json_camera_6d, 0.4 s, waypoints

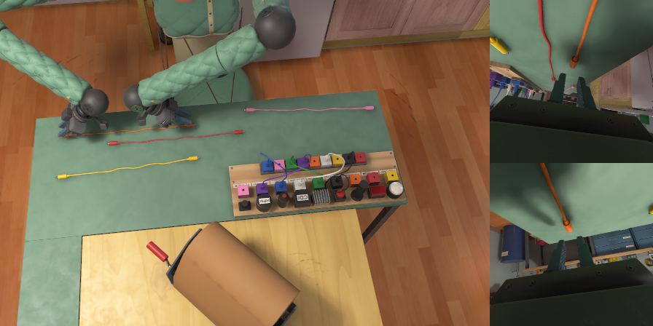R -628 -115 1602, -72 37 59, 12 90 -43, 23. L -203 -157 1632, 69 25 68, -11 -89 44, 23. Base. Camera 1451, 2 -44 -90
{"right": {"position": [-0.628, -0.115, 1.602], "rotation": [0.685, 0.241, 0.687, 0.116, 0.895, -0.430], "gripper": 0.023}, "left": {"position": [-0.203, -0.157, 1.632], "rotation": [-0.717, 0.377, 0.586, -0.113, -0.892, 0.437], "gripper": 0.023}, "base": [0.000, 0.000, 0.000]}

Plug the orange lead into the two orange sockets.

{"right": {"position": [-0.628, -0.102, 1.631], "rotation": [0.687, 0.247, 0.683, 0.116, 0.891, -0.439], "gripper": 0.023}, "left": {"position": [-0.203, -0.141, 1.661], "rotation": [-0.717, 0.377, 0.586, -0.112, -0.893, 0.437], "gripper": 0.023}, "base": [0.000, 0.000, 0.000]}
